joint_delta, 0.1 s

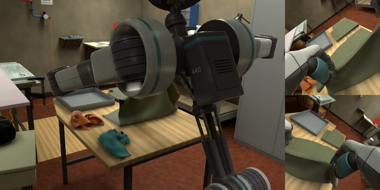R joints 101 77 -71 118 -112 71 -138, 657 -397 980, -14 0 -99, 99 0 -14, 0, tips 21 54 151, 28 71 155, 6 67 153. L joints 97 13 -78 106 42 -100 83, 645 -173 906, -14 -1 -99, -99 0 14, 0, tips 22 -53 150, 30 -70 154, 6 -67 152. Torso joints 421. Base. Camera -604 647 1372, 78 -54 -31, -56 -83 3

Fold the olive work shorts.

R497501502499505500498500t504523490i501478491m501493496 L498499499500498498500500t503479490i499519492m500504498 B500500500
